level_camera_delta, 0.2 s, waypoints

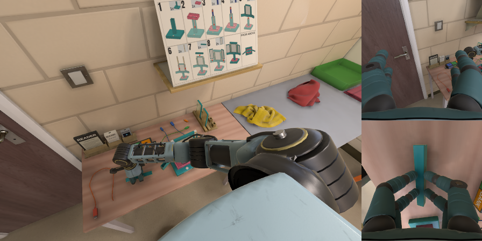R -209 733 269, 3 100 1, -29 0 96, 9, tips 19 -14 129, 19 11 129, -19 11 129, -19 -12 129. L -508 298 -124, -11 7 99, 98 16 10, 112, tips 19 66 131, 19 -66 131, -19 -66 131, -19 66 131. Base. Head -39 50. Camera 776, 0 76 65, 100 0 0

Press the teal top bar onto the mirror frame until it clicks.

R501498501500500499491t500504499i500494498m500494498r500507498 L500500500 B500500500
